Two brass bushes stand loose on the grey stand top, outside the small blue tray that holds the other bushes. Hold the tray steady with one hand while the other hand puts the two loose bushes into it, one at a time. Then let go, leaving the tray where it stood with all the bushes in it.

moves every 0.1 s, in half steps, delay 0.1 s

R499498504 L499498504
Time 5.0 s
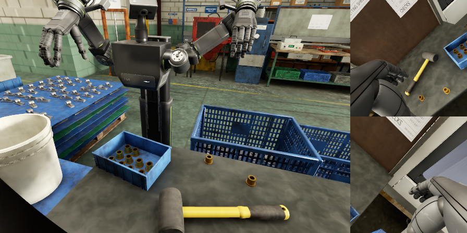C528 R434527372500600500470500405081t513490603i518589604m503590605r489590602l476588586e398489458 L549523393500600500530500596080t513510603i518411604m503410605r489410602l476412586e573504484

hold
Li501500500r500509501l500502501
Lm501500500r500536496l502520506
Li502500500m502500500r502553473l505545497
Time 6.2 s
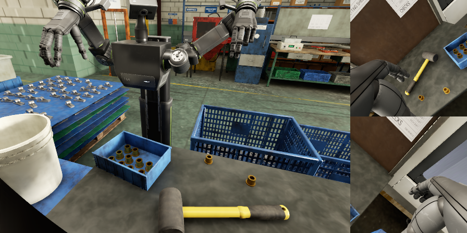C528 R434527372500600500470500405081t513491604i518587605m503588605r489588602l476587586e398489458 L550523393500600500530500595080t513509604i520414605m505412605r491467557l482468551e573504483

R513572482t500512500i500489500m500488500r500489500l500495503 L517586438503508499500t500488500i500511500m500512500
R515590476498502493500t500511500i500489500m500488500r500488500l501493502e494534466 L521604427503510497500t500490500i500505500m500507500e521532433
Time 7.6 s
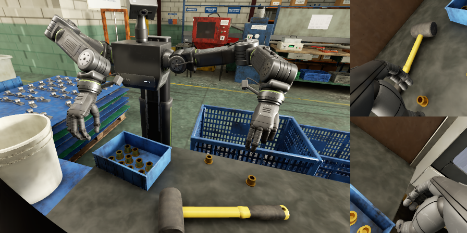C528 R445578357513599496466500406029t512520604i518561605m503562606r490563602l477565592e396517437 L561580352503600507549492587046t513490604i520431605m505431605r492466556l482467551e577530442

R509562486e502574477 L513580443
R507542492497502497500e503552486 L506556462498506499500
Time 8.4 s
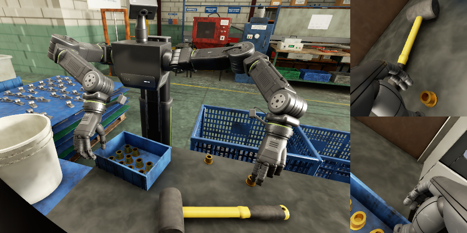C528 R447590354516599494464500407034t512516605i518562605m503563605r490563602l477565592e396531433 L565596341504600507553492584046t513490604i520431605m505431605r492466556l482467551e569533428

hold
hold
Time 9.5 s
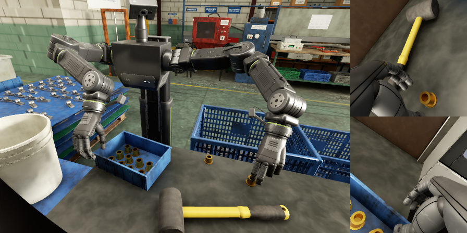C528 R447590354516599494464500407034t512516605i518562605m503563605r490563602l477565592e395530433 L564596341504600507553492584046t513490604i520431605m505431605r492466556l482467551e569532429

R490534503r500495500 L484542515t500487500i500512500m500512500
R493532502t500506500i500495500m500495500r500495500l500495500 L487542512501500498500t500488500i500512500m500512500
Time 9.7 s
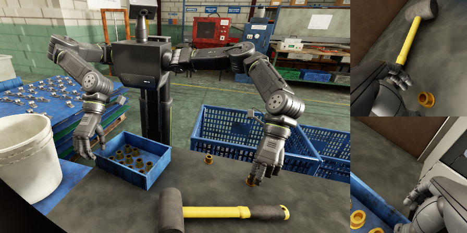C528 R447592355517598494464500407030t512518605i518561605m503561605r490562602l477563592e395531433 L563598342504600507553492584042t513488604i520433605m505433606r492466556l482467551e569533429

R497522503t500505500i500494500m500495500r500495500l500495500 L493530508t500495500i500506500m500506500
Rt500504500i500494500m500495500r500495500l500495500 Lt500496499i500503499m500503499r500500499l500500499
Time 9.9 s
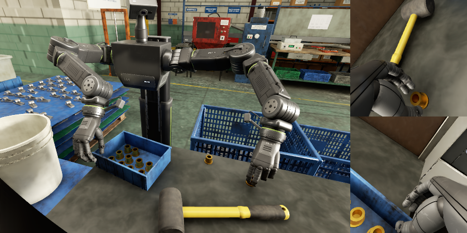C528 R446594354517598494464500407023t512522605i518557605m503558605r490558602l477560592e395533433 L562602343505600507553491584025t513479604i520442605m505441606r492466556l482467551e570534429

Rt500505500i500494500m500495500r500494500l500495500 Lt501491498i499503499m500504498r500500497l500500498
Rt500505500i500494500m500495500r500494500l500495500 Lt501489497i499504499m500505498l501500498
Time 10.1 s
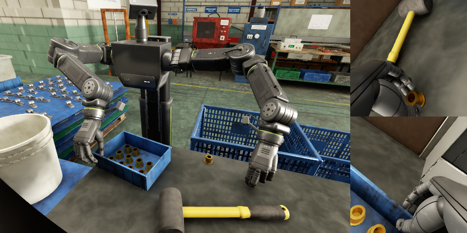C528 R446596354517598494464500407016t512525605i518553606m503555605r490555602l477557592e395533432 L562603343505600507553491584023t513479605i520443605m505443606r492466556l482467550e570534429

Rt500505500i500494500m500495500r500494500l500495500 Ll501500498
Rt500505500i500494500m500495500r500494500l500495500 Lt501489497i500505499m500506498r500500498l501500498
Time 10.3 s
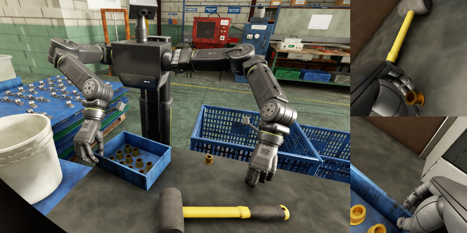C528 R446596355517598494464500407010t512528605i518550606m503552605r490551602l477554592e395533432 L562604343505600507553491584022t513478604i520444605m505443605r492466554l482467549e570534428

Rt500502500i500494500m500495500r500494500l500495500 Lr500500498
Rt500500499m500495500r500494500l500495500 Lr500500498l500500498
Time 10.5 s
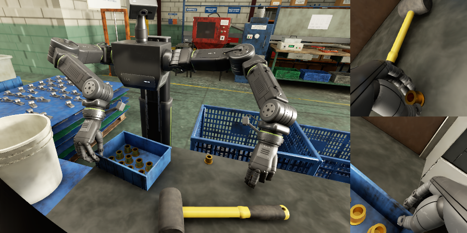C528 R446596355517598494464500407005t512530605i518546606m503549605r490548603l477550592e395534432 L562604343505600507553491584021t513478604i520444605m505443605r492466553l483467548e570534428

Ri500498499m500495500l500495500 L496494505r500500498l500500498
Rt501507498i500496498m500500499r500495499l500493500 L482476508500508500500
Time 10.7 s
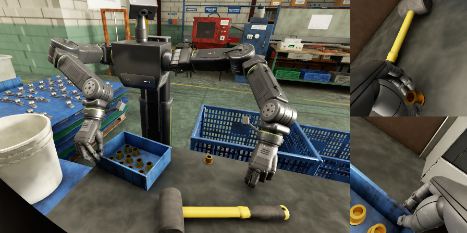C528 R446596355517598494464500407003t512530605i518545606m503546605r489544603l477547592e395533432 L562604343505600507553491584021t513478604i520444605m505443605r492466551l483467547e569534428

Rt501512497i499495498m500500499l500495500 L461454513500516500500r500500498l500499498
R499498504t501516495i499493497 L434430522500528500500
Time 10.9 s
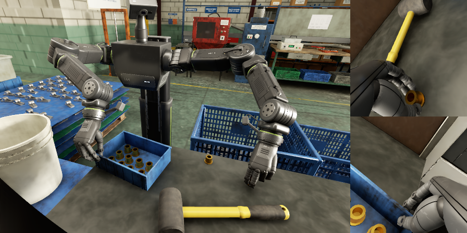C528 R446596354517598494464500407002t512529605i518544606m503543605r489541602l476544592e395534432 L562603343505600507554491584021t513477604i520444605m505443605r492466550l482467546e570534429

Rm500499499 L410416528500538500500
Ri499492497r501497499 L394420533500544500500r500499498l500499499
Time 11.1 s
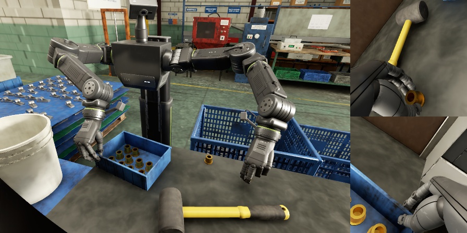C528 R446596355517598494464500407000t513531605i517544606m503544604r489541603l477541592e395533432 L557599344506600507559491580021t513477604i520444605m505443605r492466549l482466544e570532430

Rt501513496 L384432536502548501500
Rr501496498 L377448537502550501500
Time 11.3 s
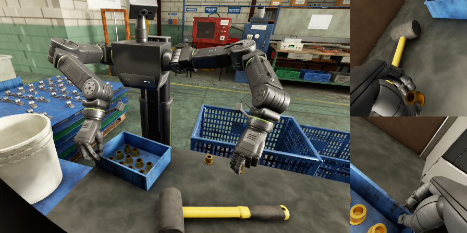C528 R446596355517598494465500407000t513532604i517544606m503544604r489541603l477541592e395534432 L550592346507600506568491573021t513477604i520444605m505443605r492466548l482466544e570530431

L372462540502552501500
L370476539499552502500r500499499l500499499e471472476
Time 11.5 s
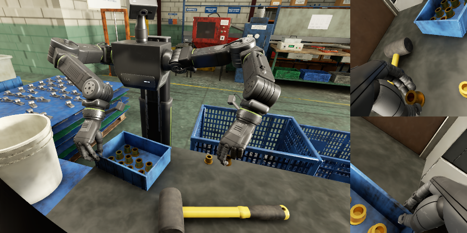C528 R446596354517598494465500406000t512532605i517544606m503544604r489541603l477541592e395534432 L541588348508600506577491563021t513477604i520444605m505443605r492465547l482465543e569528431

L369486541499552502500
L369494541501552503500
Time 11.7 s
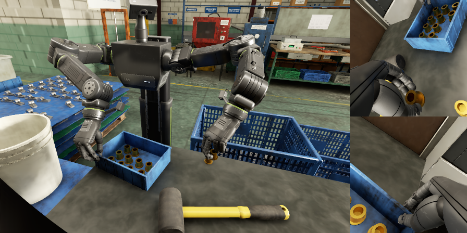C528 R446596354517598494465500406000t512532605i517544606m503544604r489541603l477541592e395534432 L531585351508600504585491552021t513477604i520444605m505443605r492465547l482465543e568525430

L368496540502552501500
L368498540502552501500
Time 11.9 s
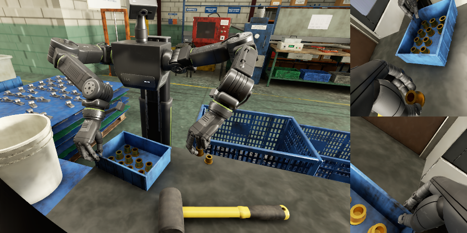C528 R446596354517598494465500406000t512532605i517544606m503544604r489541603l477541592e395534432 L521585354509600503591491540021t513477604i520444605m505443605r492465547l482464543e565523427

L368500540501552503500
L372508540501550503500
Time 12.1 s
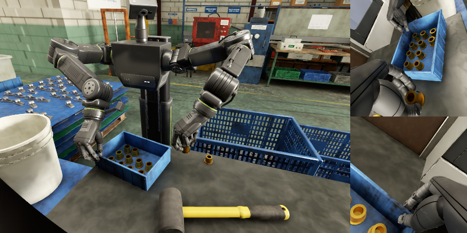C528 R446596354517598494465500406000t512532605i517544606m503544604r489541603l477541592e395534432 L510585357509600502596490526021t513477604i520444605m505443605r492465547l482464542e561522424

L382516537499546502500
L408534528499534502500
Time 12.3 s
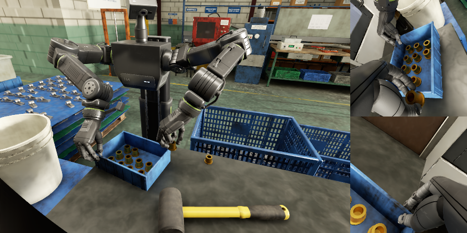C528 R446596354517598494465500406000t512532605i517544606m503544604r489541603l477541592e395534432 L500585360509600501599491513021t513477604i520444605m505443605r492465547l482464542e557521421

L439552520499522502500
L468572511
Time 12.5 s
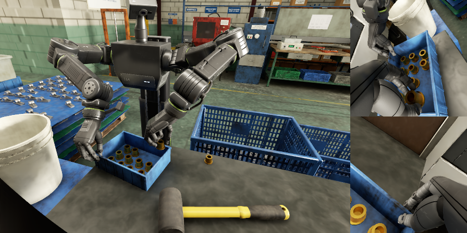C528 R446596354517598494465500406000t512532605i517544606m503544604r489541603l477541592e395534432 L492587362509600500600491502021t513477604i520444605m505443605r492465547l482464542e553521417

L485582507
L494574504500502500500
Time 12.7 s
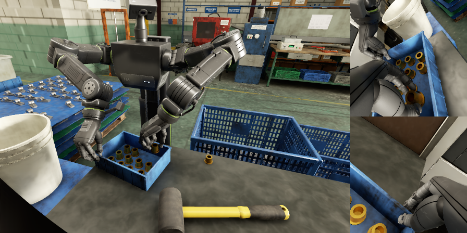C528 R446596354517598494465500406000t512532605i517544606m503544604r489541603l477541592e395534432 L489592363509600500600491497021t513477604i520444605m505443605r492465547l482464542e551523415

L497556503
L499532504
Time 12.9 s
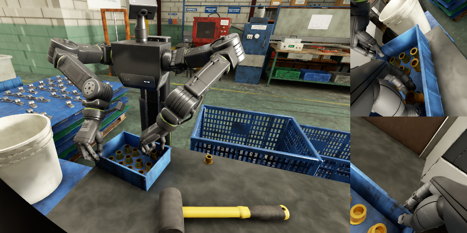C528 R446596354517598494465500407000t512532605i517544606m503544604r489541603l477541592e395534432 L488599363509600500600491497021t513477604i520444605m505443605r492465547l482464542e550525414

hold
Rt500513495i500492497r501496498 L499504504
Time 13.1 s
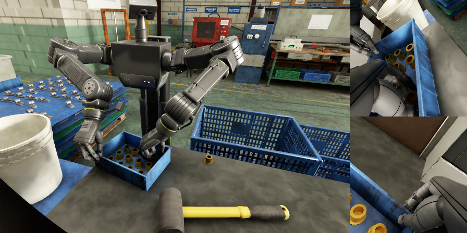C528 R446596354517598494465500406000t512532605i517544606m503544604r489541603l477541592e395533432 L488602363509600500600491497021t513477604i520444605m505443605r492465547l482464542e550527413

hold
hold
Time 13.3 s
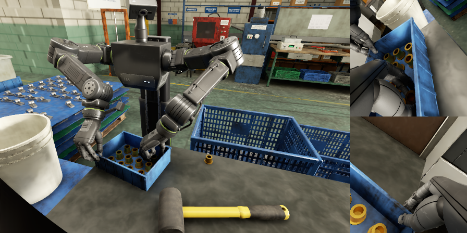C528 R446596354517598494465500406000t512532605i517544606m503544604r489541603l477541592e395534432 L488603363509600500600491497021t513478604i520444605m505443605r492465547l482464542e550527413

Lt500494499i499503500m500503500
L499498502t500499500i500499500m500500501
Lt500501500m500499500
L499492502t500501500i500498500m500498500
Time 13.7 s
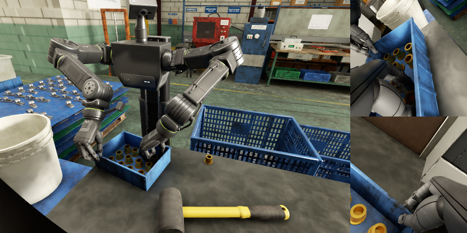C528 R446596354517598494465500406000t512532605i517544606m503544604r489541603l477541592e395534432 L488603363509600500600491497023t513479604i520443605m505443606r492465547l482464542e550527413

L499470504t500502500i500498500m500498499
L501442503t500503500i500497500m500497500e501474509
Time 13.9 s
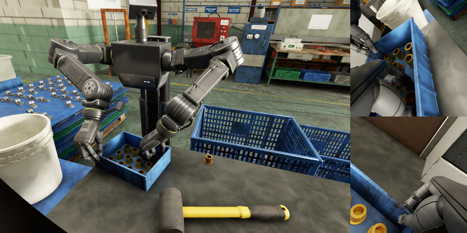C528 R446596354517598494465500406000t512532605i517544606m503544604r489541603l477541592e395534432 L488602363509600500600491497025t513480604i520442605m505441605r492465547l482464542e550527413

L507422503501498503500t500508500i500491500m500492500r500500501l500501503e507468515
L520414503503494503500t500513500i500487500m500487500r500501505
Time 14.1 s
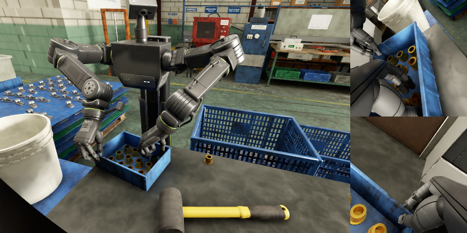C528 R446596354517598494465500406000t512532605i517544606m503544604r489541603l477541592e395533432 L488598363509600500600491497029t513481604i520440605m505439605r492465547l482464543e550526413

L551424502508482507500r500501504l501503504
L583442501513472511500t500507500r500502504l500501503
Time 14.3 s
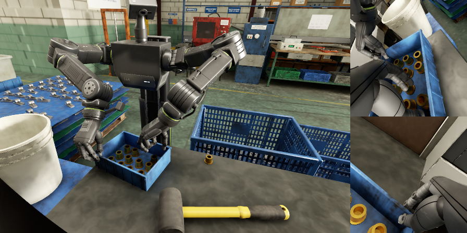C528 R446596354517598494465500406000t512532605i517544606m503544604r489541603l477541592e395533432 L490591363508600501600492498045t513489604i520431605m505431605r492465550l481466545e551523415

L606464501518464515500r500501504
L619482502519460518500l500500502
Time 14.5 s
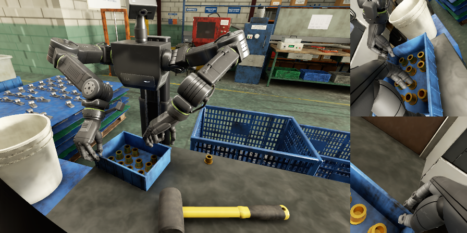C528 R446596355517598494465500406000t512532605i517544606m503544604r489541602l477541592e395533432 L497587363504600505600495506053t513493604i520428605m505428605r492466552l482467547e556522419

L621498501519458518500r500500503l501501503
L619510502520458516500
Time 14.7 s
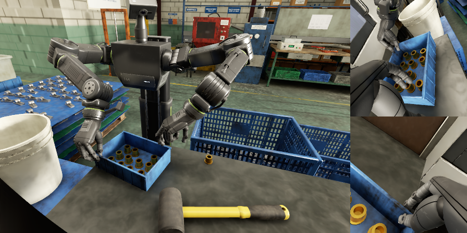C528 R446596354517598494465500407000t512532605i517544606m503544604r489541602l477541592e395533432 L506585363498599510599500517053t513494604i520428605m505427605r492467554l482467548e562525423

L614520502520458516500
Rt500512496m500500501r501495497 L610528503520458516500
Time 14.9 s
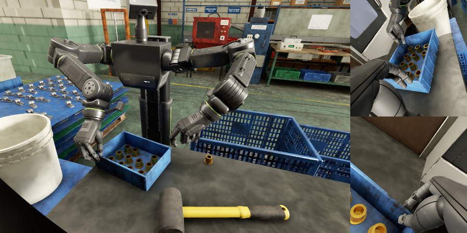C528 R446596354517598494465500406000t512532605i517544606m503544604r489541602l477541592e395533432 L515586363492599515596504529054t513494604i520428605m505427605r492467555l482468550e567528427

L604538503520460516500
L594546501518462515500
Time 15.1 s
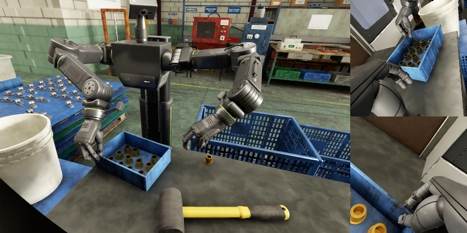C528 R446596354517598494465500406000t512532605i517544606m503544605r489541602l477541592e395534432 L524589363485597519592506540054t513494604i520428605m505427605r492467555l482468550e571532431

Rm500499499 L576544503514468514500
L557536502511474511500
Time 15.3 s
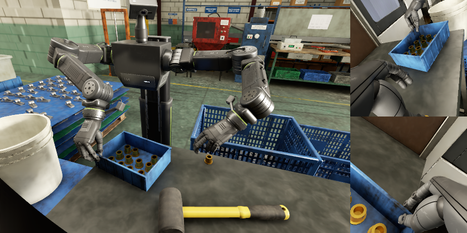C528 R446596354517598494465500406000t512531605i517544606m503544605r489540602l477541592e395534432 L531592363479595522587508549054t513494604i520428605m505427605r492467555l482468550e573536433

L533522504
hold
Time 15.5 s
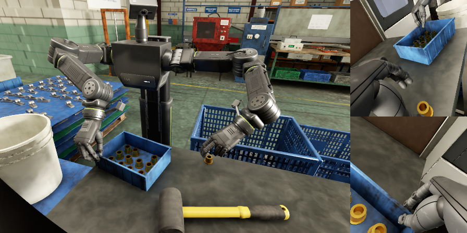C528 R446596354517598494465500406000t512531605i517544606m503544604r489540602l477541592e395534432 L536595363474594523583509555054t513494604i520428605m505427605r492467555l482468550e575538435

hold
hold
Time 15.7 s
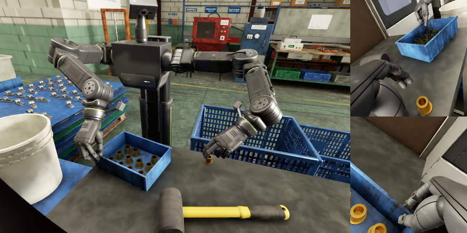C528 R446596354517598494465500406000t512531605i517544606m503544604r489540602l477541592e395534432 L537596363473593523582509557054t513494604i520428605m505427605r492467555l482468550e575539435

hold
L490512509501498498500t500494500i500506500m500506500
L484528515t500488500i500511500m500511500
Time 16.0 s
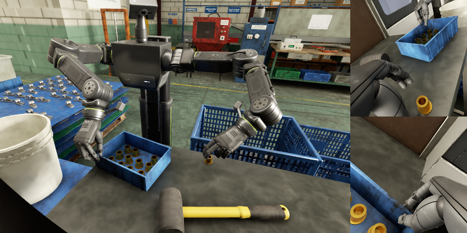C528 R446596354517598494465500407000t512531605i517544606m503544604r489540602l477541592e395534432 L537596363473594523582509557053t513494604i520428605m505427605r492467555l482468550e575539435

L484540515t500488500i500512500m500512500
L487540512t500489500i500512500m500512500
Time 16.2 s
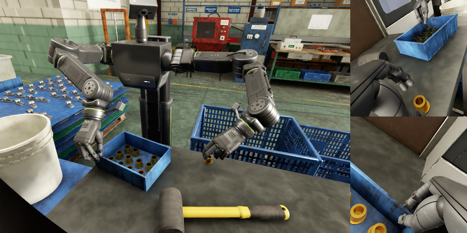C528 R446596354517598494465500407000t512531605i517544606m503544604r489540602l477541592e395534432 L535599364474594524581508558038t513486604i520436605m505435605r492467555l482468550e575540436

L493530508t500490500i500505500m500510500
Lt500495500i500506500m500505500
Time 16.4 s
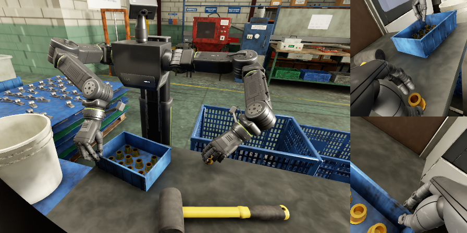C528 R446596354517598494465500407000t512531605i517544606m503544604r489540602l477541592e395534432 L535602364474594524581508558025t513480605i520443605m505442605r492467555l482468550e575540435

Lt500500499i499502500m500501500
Lt500496498i499504499m500502498r500499499l500499499
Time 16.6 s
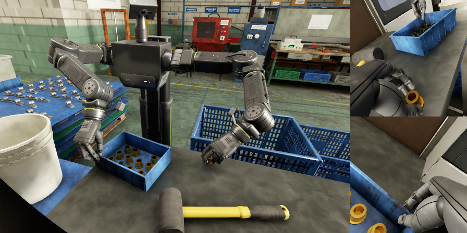C528 R446596354517598494465500407000t512531605i517544606m503544604r489540602l477541592e395534432 L534604365474594524581508558023t513479605i521444606m505443606r492467555l482468550e575541435

Lt500491497i499505498m500505497r500500498l500500498
Lt501489497i499505498m500505498r500500497l501500498
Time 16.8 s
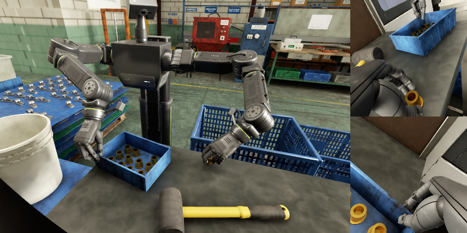C528 R446596354517598494465500407000t512531605i517544606m503544604r489540602l477541592e395534432 L534604365474594524581508558022t513479604i520445605m505444605r492466554l482467549e575541435

Lt501489498i499505499l501500498
Lr500500498l501500498
Lt500490498r500500498l500500498
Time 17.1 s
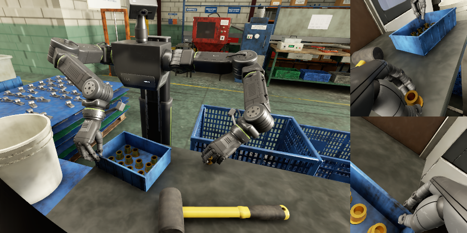C528 R446596354517598494465500407000t512531605i517544606m503544604r489540602l477541592e395534432 L534604365474594524581508558022t513479604i520445605m505444605r492467552l483467547e575541435

Lr500500498l500500498
hold
Lr500500498l500500498
L497494503
L483472504498504499500
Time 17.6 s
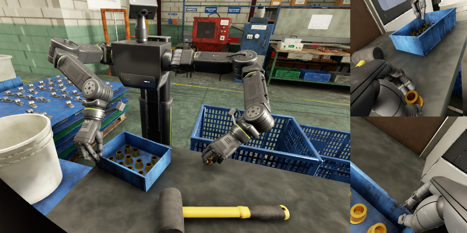C528 R446596354517598494465500407000t512531605i517544606m503544604r489540602l477541592e395534432 L534604365474594524581508558022t513479604i520445605m505444605r492467550l483467545e575541435

L464446504497508497500m500506498r499499498l500499499
L436422506495516496500
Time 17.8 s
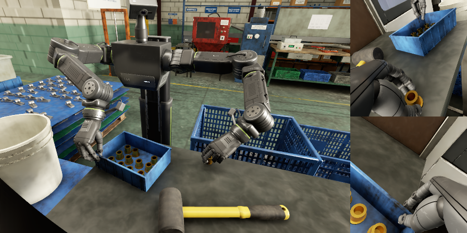C528 R446596354517598494465500407000t512531605i517544606m503544604r489540602l477541592e395534432 L534603365474594524581508558022t512479604i520445605m505444605r492467549l482467544e575540435

L411408505496520494500
L386412507496524494500
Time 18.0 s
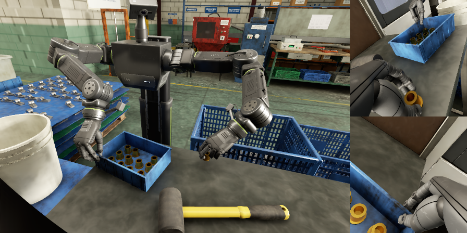C528 R446596354517598494465500407000t512531605i517544606m503544604r489540602l477541592e395534432 L530598365476594523583508555021t512479604i520445605m506444605r492466548l482466544e575539435

L371424507496526494500
L358444509495528496500
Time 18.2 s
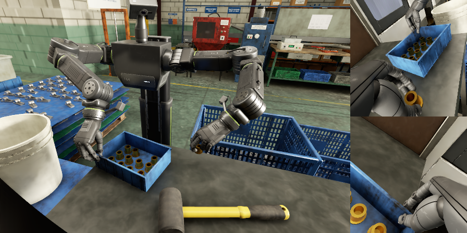C528 R446596354517598494465500407000t512531605i517544606m503544604r489540602l477541592e395534432 L522591365479595524587507549021t512479604i520445605m506444605r491466548l482466544e573535433

L351460510493530495500
L347476509493530495500
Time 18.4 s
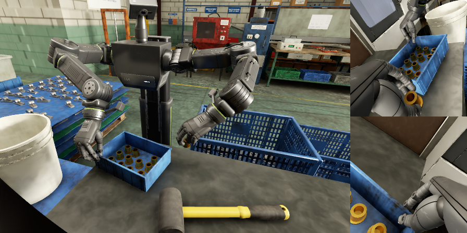C528 R446596354517598494465500407000t512531605i517544606m503544604r489540602l477541592e395534432 L512586365482595524590506543021t512479604i520445605m506444605r491466548l482466544e569530429

L349490510494528493500
L362510508495524496500
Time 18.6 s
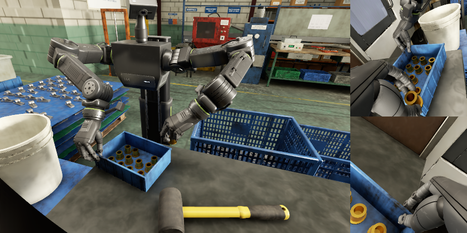C528 R446596354517598494464500407000t512531605i517544606m503544604r489540602l477541592e395534432 L500583365486596524594505535021t512479604i520445605m506444605r491466548l482466544e564526424

L384532508497520497500
L423564507496514499500
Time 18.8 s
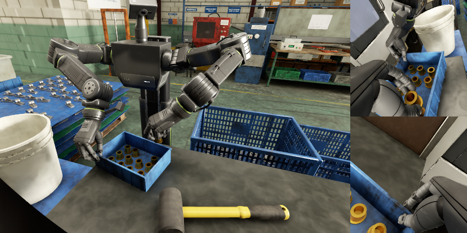C528 R446596354517598494464500407000t512531605i517544606m503544604r489540602l477541592e395533432 L489583366490597523596504528021t512479604i520445605m506444605r491466548l482466544e557523419

L456586505e460528464
L482588504
